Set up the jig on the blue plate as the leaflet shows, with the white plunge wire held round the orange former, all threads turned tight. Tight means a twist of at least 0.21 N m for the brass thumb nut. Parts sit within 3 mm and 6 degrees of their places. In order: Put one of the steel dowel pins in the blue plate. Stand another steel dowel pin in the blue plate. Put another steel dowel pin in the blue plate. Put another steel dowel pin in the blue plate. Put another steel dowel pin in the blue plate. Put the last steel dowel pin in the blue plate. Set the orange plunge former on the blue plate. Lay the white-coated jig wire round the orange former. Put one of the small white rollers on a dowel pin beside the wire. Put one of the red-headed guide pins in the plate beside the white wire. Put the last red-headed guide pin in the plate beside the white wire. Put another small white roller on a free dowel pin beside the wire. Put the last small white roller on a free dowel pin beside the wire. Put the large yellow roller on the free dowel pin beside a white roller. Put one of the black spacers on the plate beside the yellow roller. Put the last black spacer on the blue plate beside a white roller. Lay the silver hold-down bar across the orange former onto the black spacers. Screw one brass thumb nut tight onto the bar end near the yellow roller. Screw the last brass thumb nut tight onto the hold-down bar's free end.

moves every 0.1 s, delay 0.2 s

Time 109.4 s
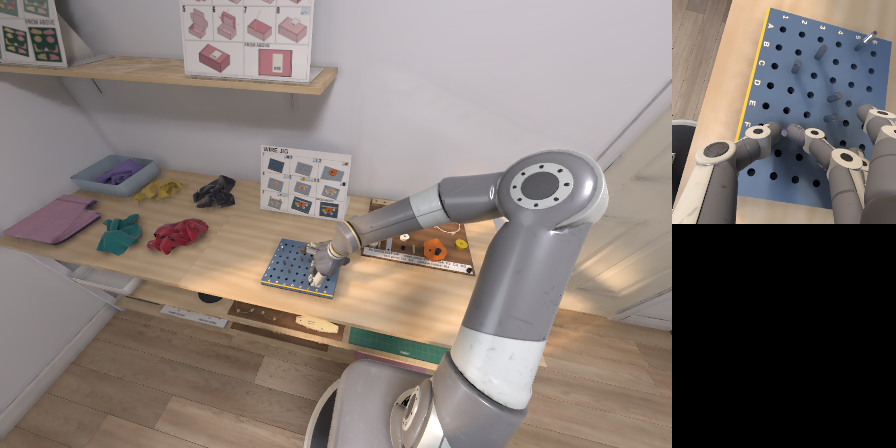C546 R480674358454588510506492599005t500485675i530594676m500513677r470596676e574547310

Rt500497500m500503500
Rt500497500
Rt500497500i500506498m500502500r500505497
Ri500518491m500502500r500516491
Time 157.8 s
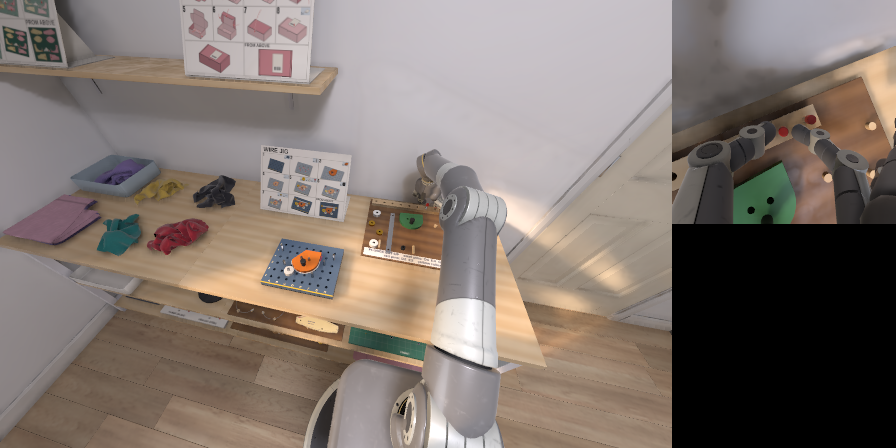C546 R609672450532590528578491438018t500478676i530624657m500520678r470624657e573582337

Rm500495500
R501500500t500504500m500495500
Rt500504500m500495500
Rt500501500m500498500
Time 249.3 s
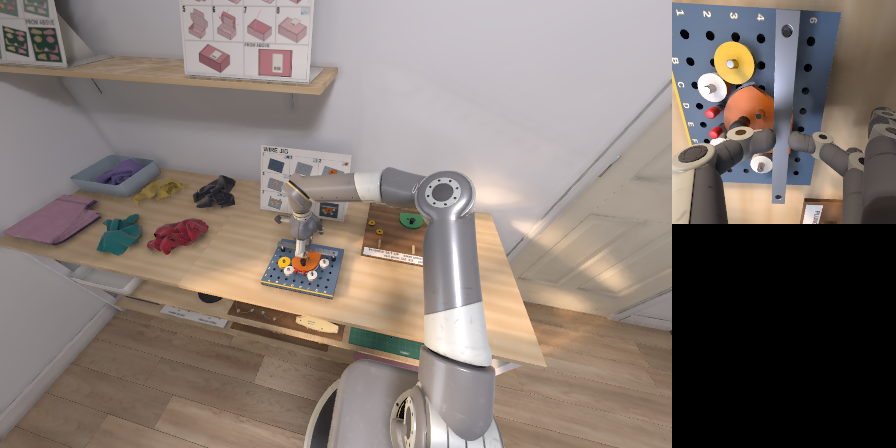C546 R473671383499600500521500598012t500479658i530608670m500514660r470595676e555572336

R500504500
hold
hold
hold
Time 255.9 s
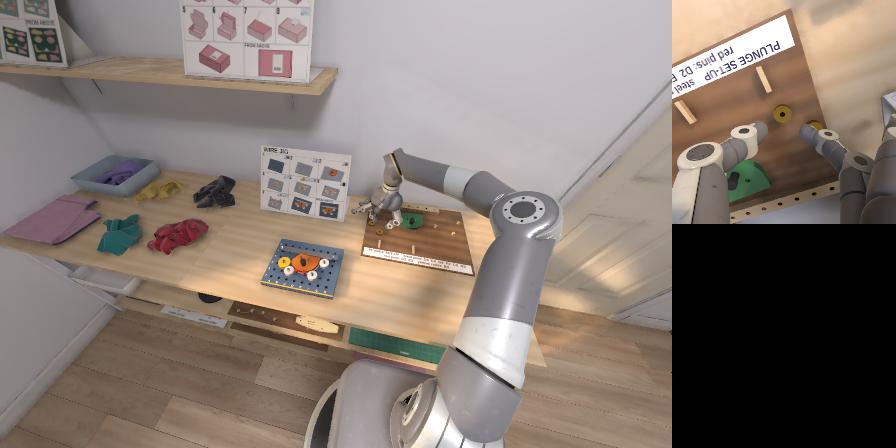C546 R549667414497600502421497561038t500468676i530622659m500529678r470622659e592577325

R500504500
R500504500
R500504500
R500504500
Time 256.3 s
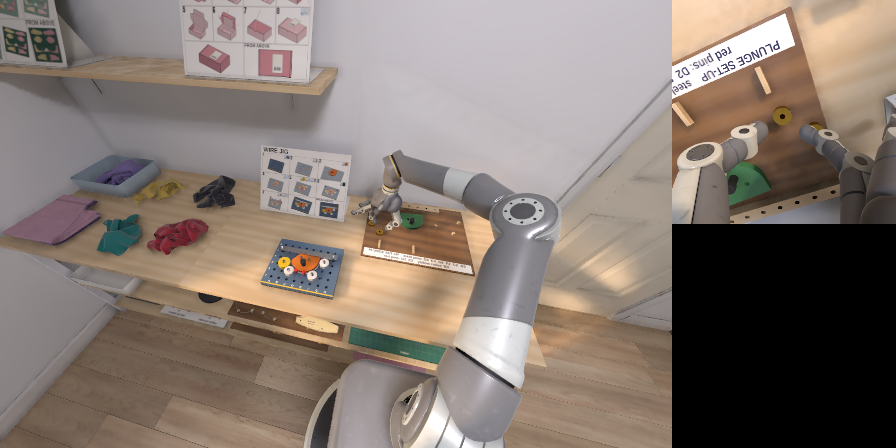C546 R549669414497600502421497561038t500468676i530622659m500529678r470622659e593578326

R500504500
R500504500
R500504500
R500504500
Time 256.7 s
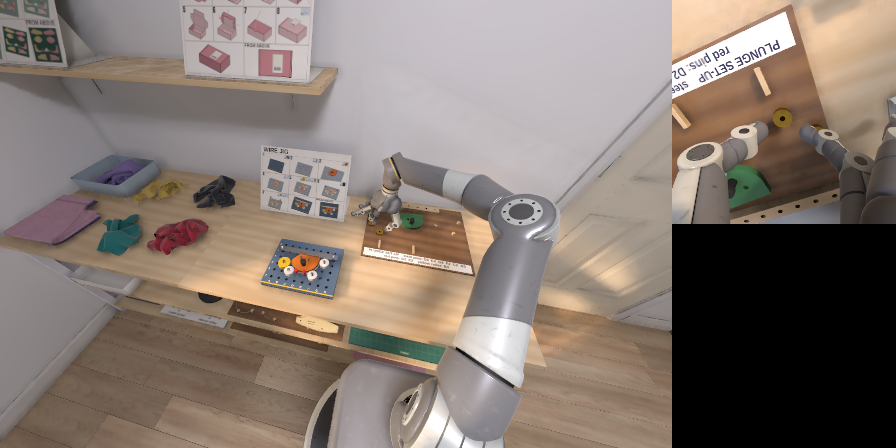C546 R549671414497600502421497561038t500468676i530622659m500529678r470622659e593579326

R500504500
R500504500
R500503500
R500503500
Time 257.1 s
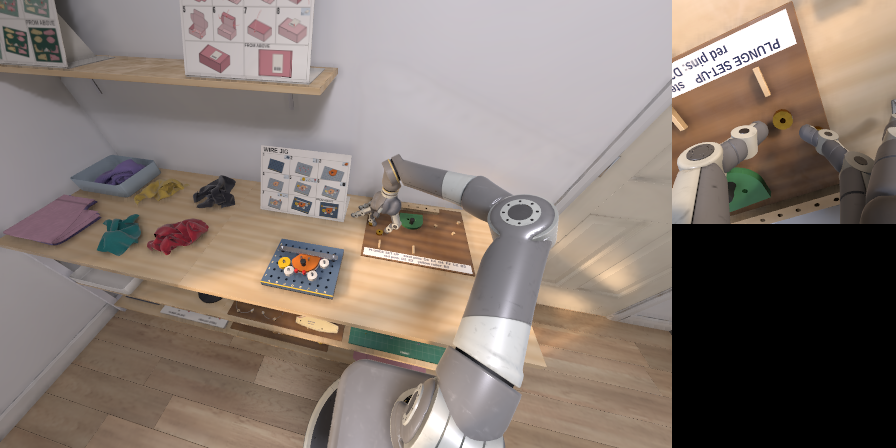C546 R549673414497600502421497561038t500468676i530622659m500529678r470622659e593580326

R500503500
hold
hold
hold
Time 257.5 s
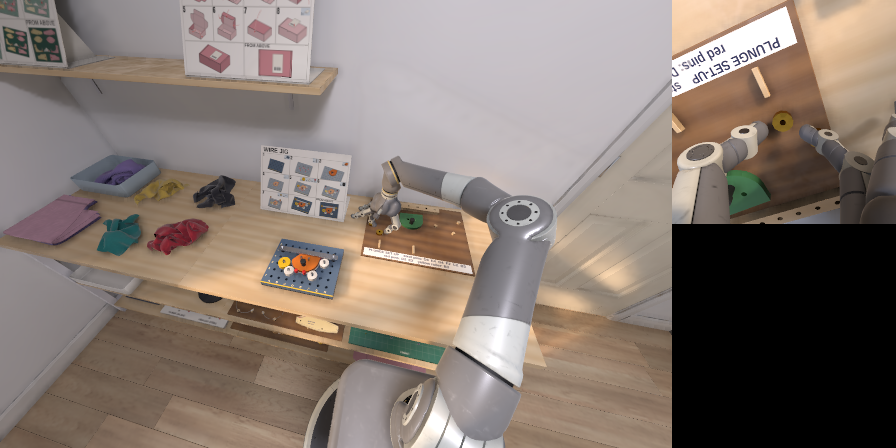C546 R549674414497600502421497561038t500468676i530622659m500529678r470622659e593580327

R500504499
R499508498
R500511499
R500511500
R500508500
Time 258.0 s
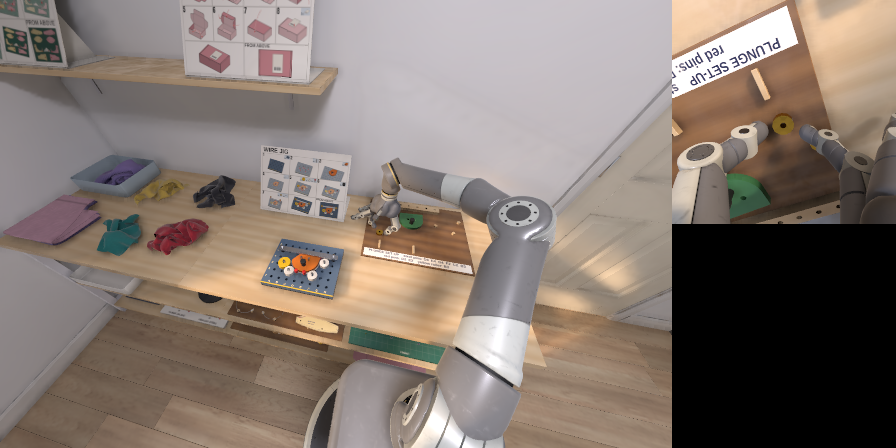C546 R549676414497600502421497561038t500468676i530622659m500529678r470623659e593582327

R500504500t500504500i500502498m500496500r500502498
R500502500t500505500m500495500
Rt500505500m500495500
Rt500505500i500503497m500495500
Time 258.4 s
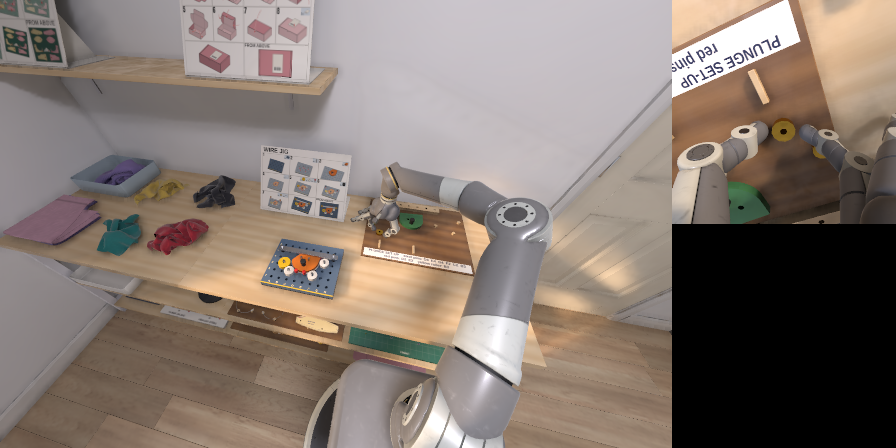C546 R549679414497600502421497561033t500470676i530622660m500526678r470622660e593583328

Rt500505500m500495500
Rt500505500m500495500
Rt500501499m500498499
Rt500504498i500502498m500493497r500501499
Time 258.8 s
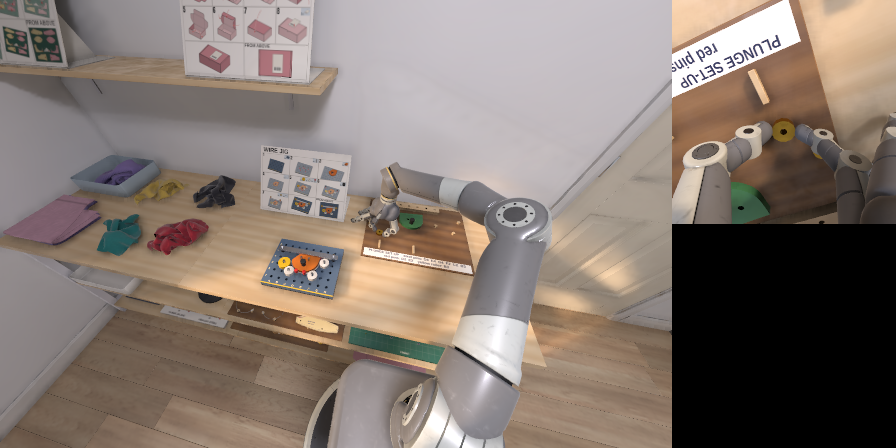C546 R549679414497600502421497561025t500474676i530621660m500523679r470621660e593583328

Rt500505498i500497502m500492497r500497503
Ri500495504r500494505
R499498500500499500500i500495504r500494505
R493487498500496500500i500498502r500494504
R486476496500491500500i500499501r500496503e497490496
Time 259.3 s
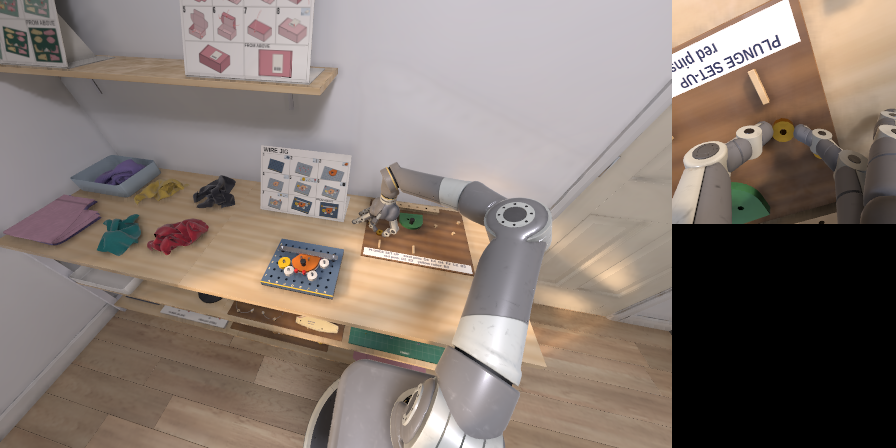C546 R549679414497600502420497560024t500475676i530613667m500522678r470616664e593583328

R472477493500482500500
R460485490500474500500
R453490488500471500500i500499500r500501499
R452492488500470500500e482498509
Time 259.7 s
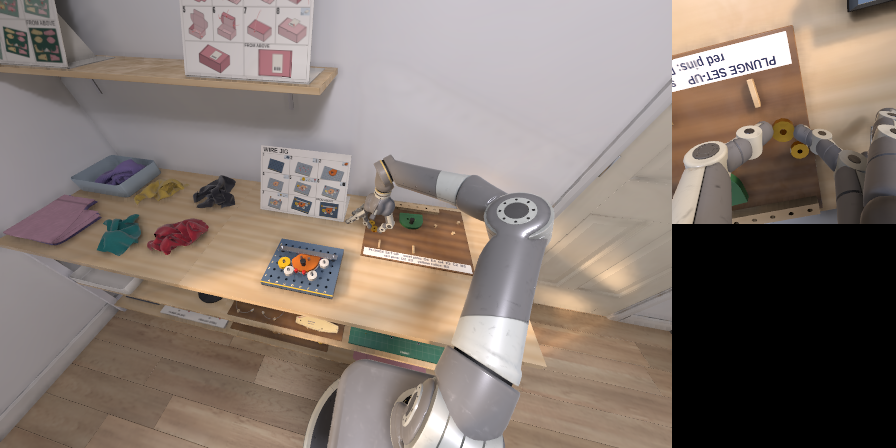C546 R537671410497600501407497538024t500475676i530611668m500522678r470610669e589578328

R453494488500469500500e481501510
R453494488499469500500e479500509
R452493488500470501500
R452493488500470501500
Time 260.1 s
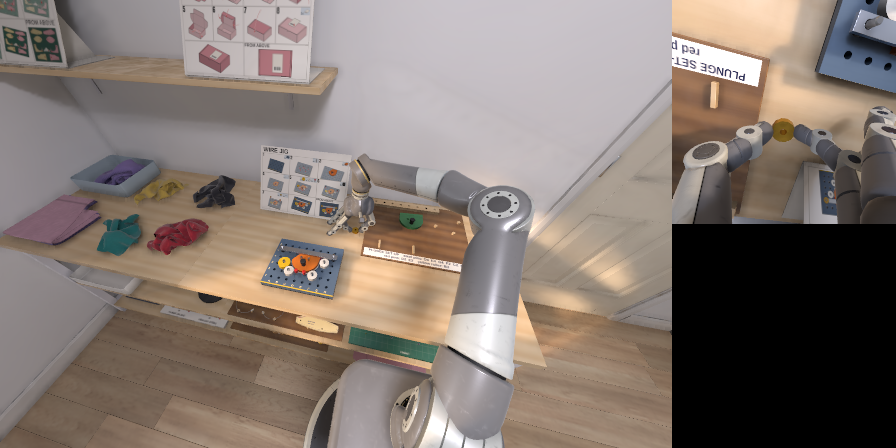C546 R516667405497600499400497491024t500475676i530605672m500522678r470607671e580577332

R453494488500470500500
R453493488500470500500e471502510
R453493488500470500500e471503509
R453494488500470500500e468502508
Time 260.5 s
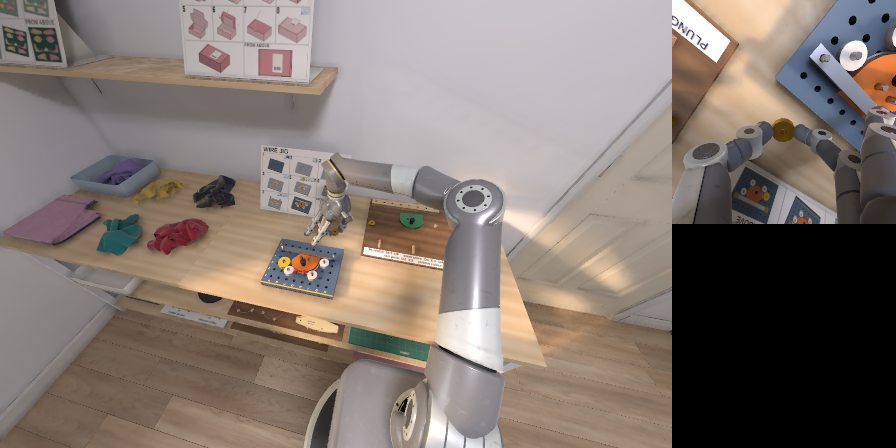C546 R492664399497600498419496442024t500475676i530605672m500522678r470607671e568577336

R452493488500470501500e467502507
R452494488500470501500e465502506
R453494488500470500500e463503505
R453494488501470500500e462504504
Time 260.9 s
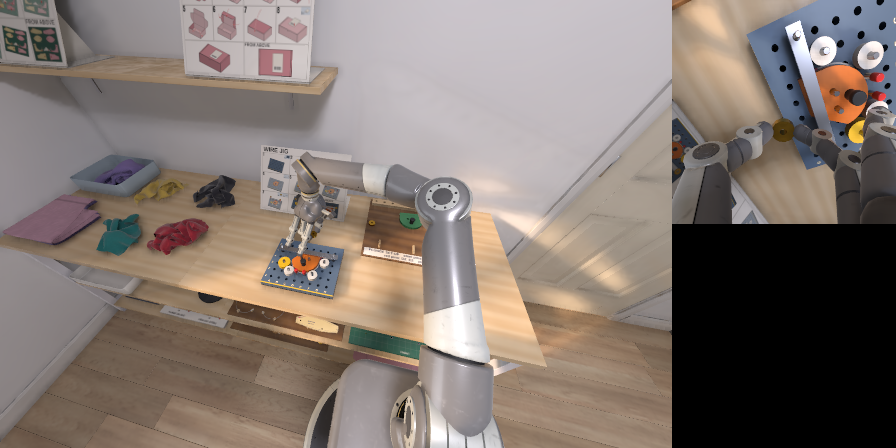C546 R471661394498600496454496411024t500475676i530605672m500522678r470607671e553578339

R453496488501470500500e462506502
R457500489500472500500
R468510491500479501500
R480517495500487501500
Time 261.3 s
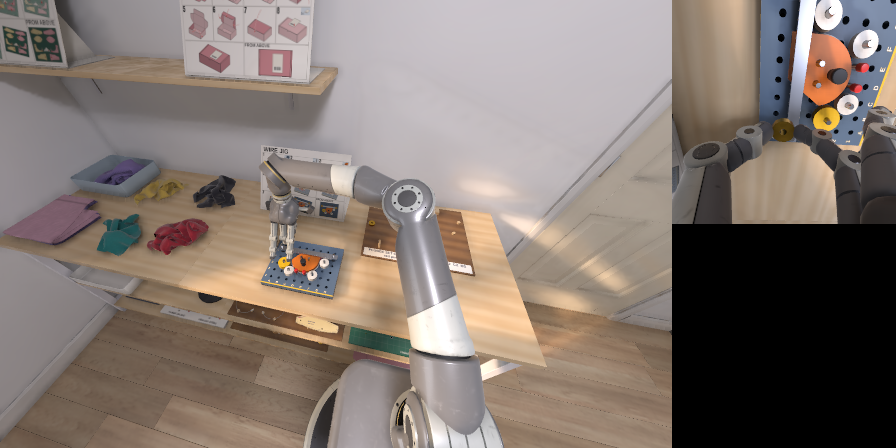C546 R453660389500600496492496400024t500475676i530605672m500522678r470607671e536580340

R492512498
R498504500
R501500500501500500500
hold
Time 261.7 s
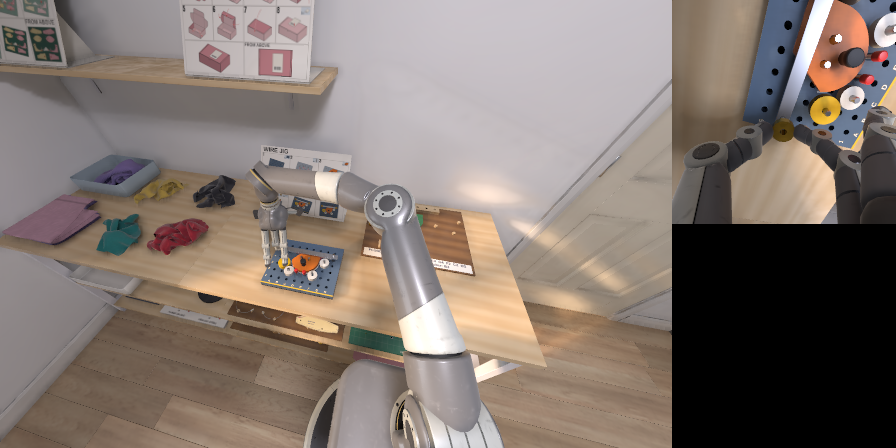C546 R447665388500600496504496400024t500475676i530605672m500522678r470607671e532584341

hold
R501500500
R501501500
R501503500499500499500
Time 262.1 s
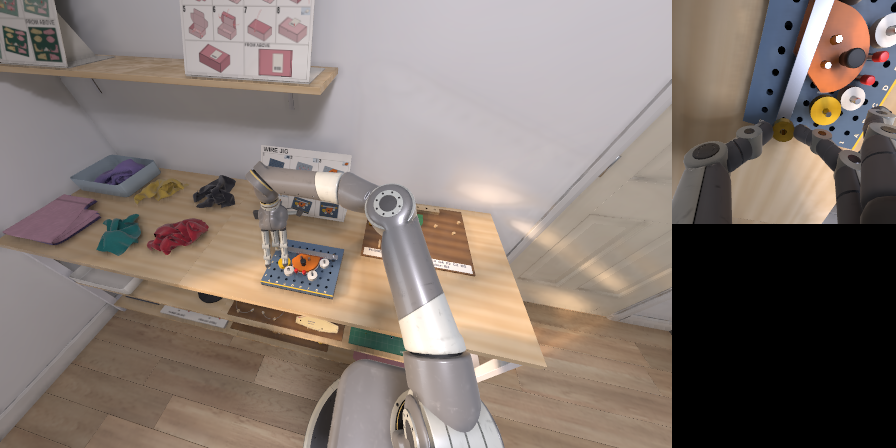C546 R448666388500600497504497400024t500475676i530605672m500522678r470607671e532583341

R501504500
R500505500
R500505499
R499506499
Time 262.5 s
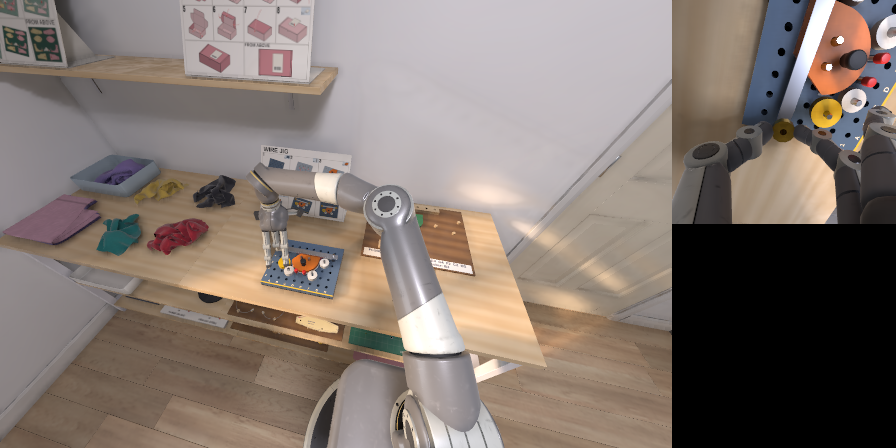C546 R448667388501600496504496400024t500475676i530605672m500522678r470607671e531584341

R500505500
hold
hold
hold
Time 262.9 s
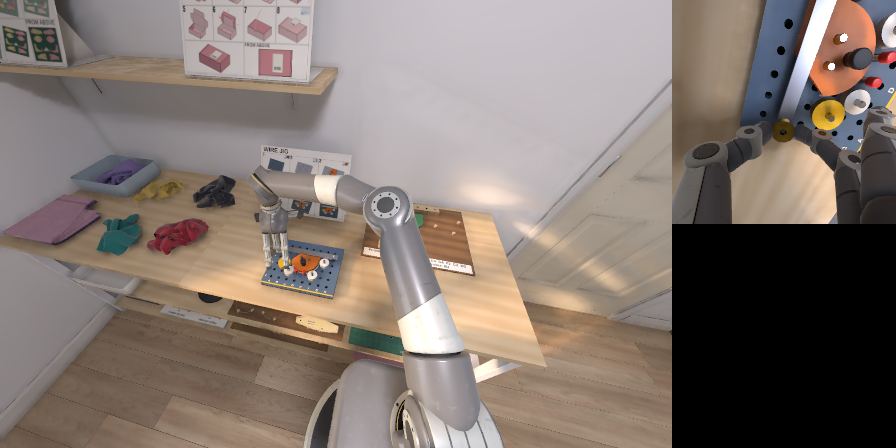C546 R448669388501600496504496400024t500475676i530605672m500522678r470607671e531585341

R501500500501500501500
R501501500501503501500t500504499m500494498r500505496
R501500500500520501500i500507495m500495499r500506496e505503502
R501500500500538500500t500503499i500508494r500507495
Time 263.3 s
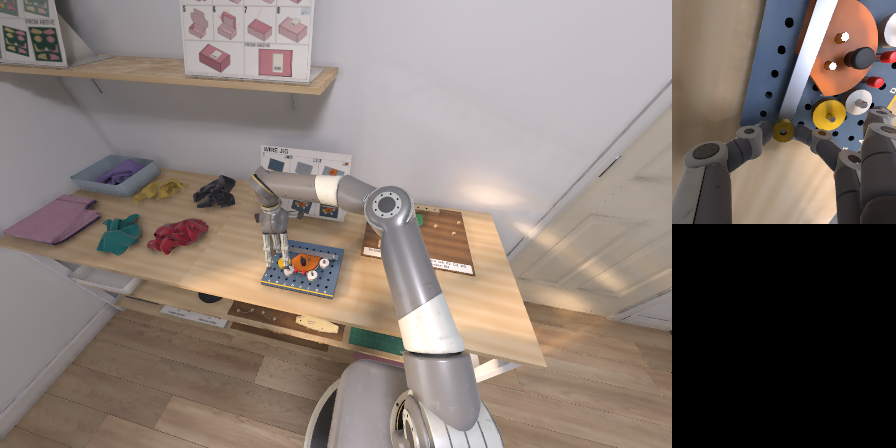C546 R447669388500600497502497400024t500475676i530605672m500522678r470607671e532585341

R501500500500545500500i500509494r500507495
R500500500500545500500r500505496e505501501
R501500500500545500500i500507495r500505496
R501501500500544500500i500504497m500495498
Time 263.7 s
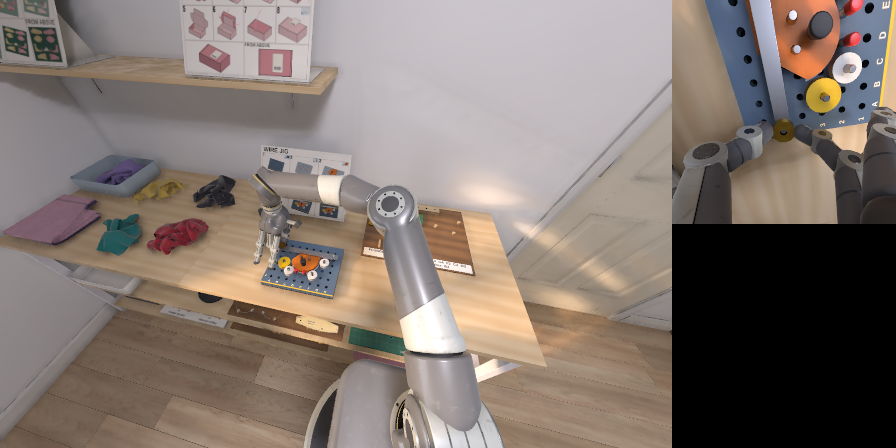C546 R448669388498600497436497423024t500475676i530612667m500522678r470611669e534585342

R501500500500544500500i500503498r500505496e505499500
R501500500500545501500m500495499
R501500500500545501500r500506496
R501500500500545500500m500495499e501497499
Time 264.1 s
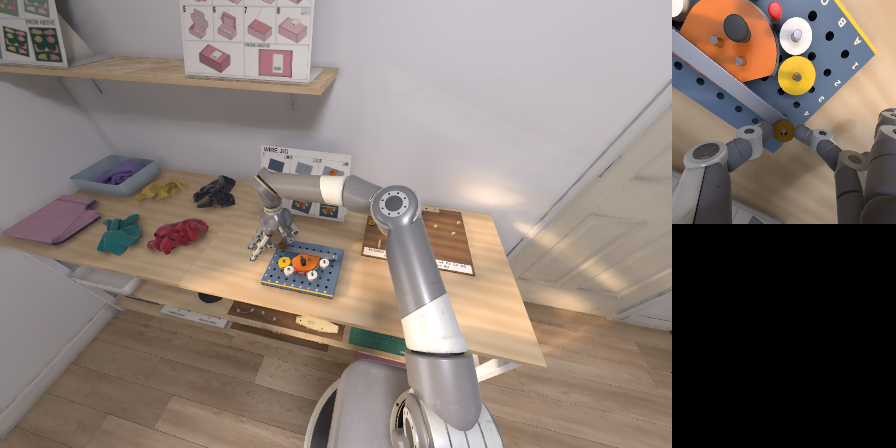C546 R448670388496600499404496473024t500475675i530615665m500522678r470611669e536585342

R500500500500545500500
R500500500500544500500e500499500
R500500500500545500500
R501500500500546500500
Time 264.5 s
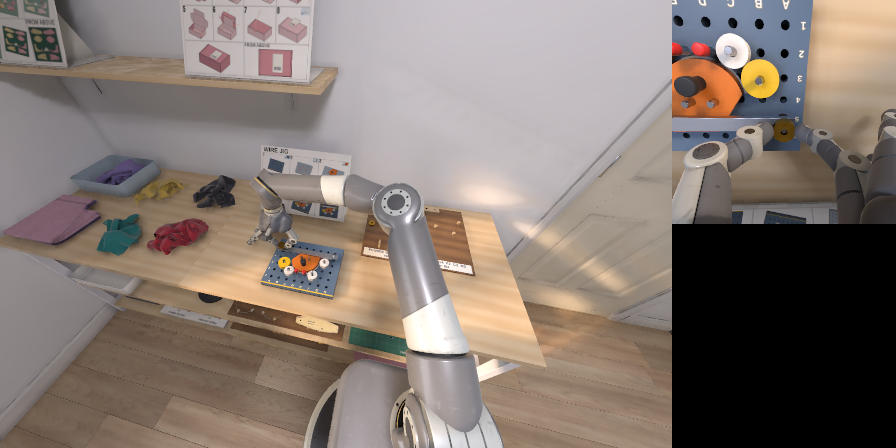C546 R448670388497600502409496540024t500475675i530616665m500523678r470616665e536584341

R501500500500547500500e498499499
R500500500500547500500
R500500500500547500500
R500500500500548500500e496499499
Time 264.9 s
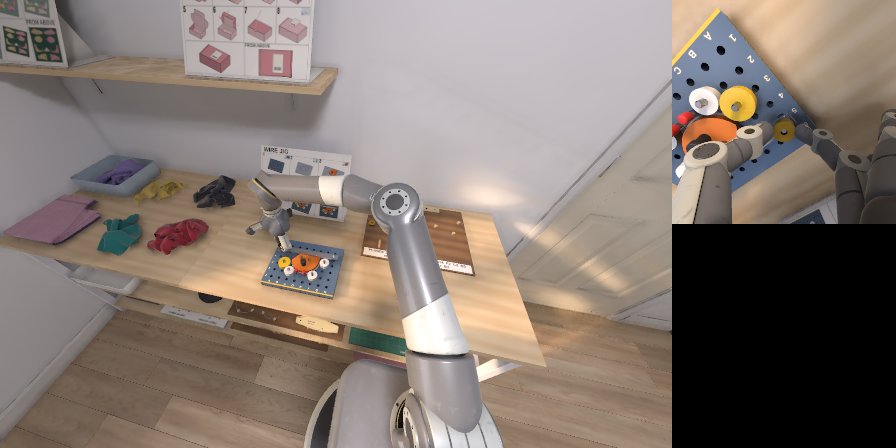C546 R447669388499600503458496591024t500475675i530616665m500523678r470616664e535582341

R501500500500548500500
R501500500500548500500e498500499
R500499500500548500500
R500500500500549500500e496502500
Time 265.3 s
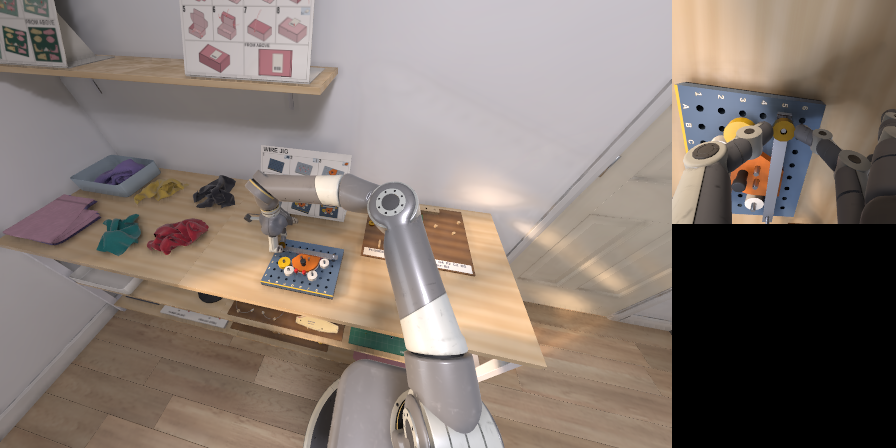C546 R448670388501600503530496595024t500475675i530616665m500523678r470616664e533582340

R500500500501549500500
R500499500501549500500
R500499500500550500500t500502500i500501499e496501500
R500500500500550500500t500501500m500498500
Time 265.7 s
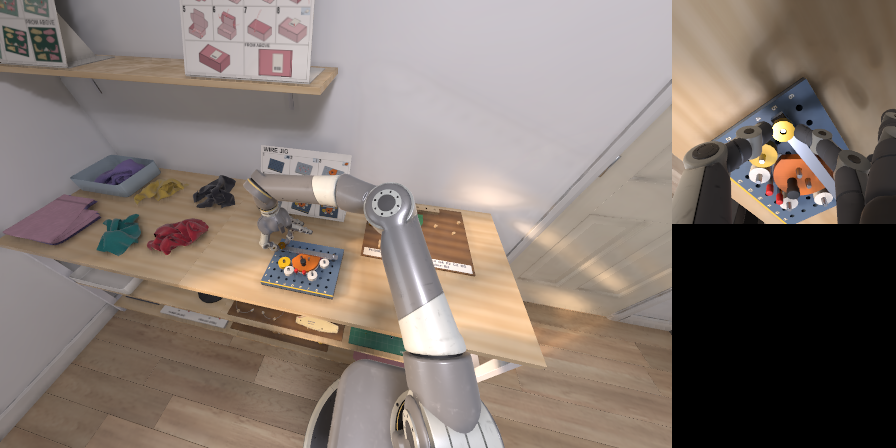C546 R448669388504600502592496540025t500474676i530616665m500522678r470616664e530582340

R501500500500549500500t500499500i500500501m500501500
R501500500500523500500t500498500m500502500
R500500500500482500500t500497500i500499501m500503500e502502501
R500500500500457500500t500497500m500504500
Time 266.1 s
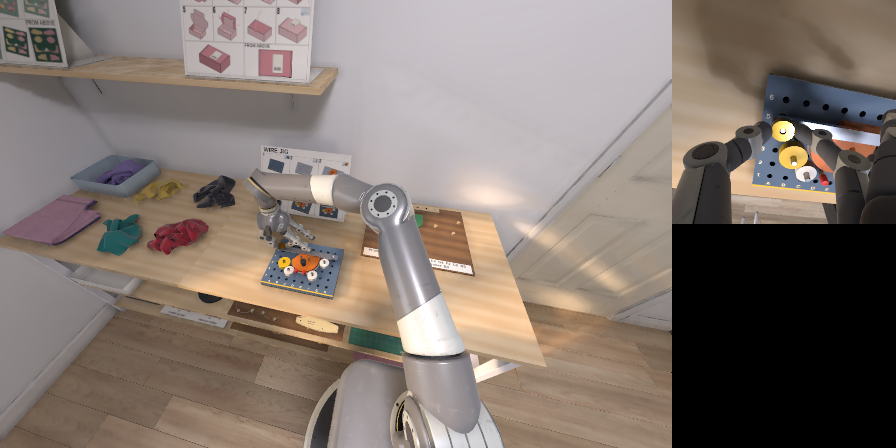C546 R448670388504600500599496490027t500473676i530616664m500523679r470616664e529582340

R500500500500450500500i500501499m500505500r500501499
R501499500500449500500t500499500i500505496m500503500r500505496e505500501
R501499500500450500500r500506495
R500500500500451500500i500508493r500506495
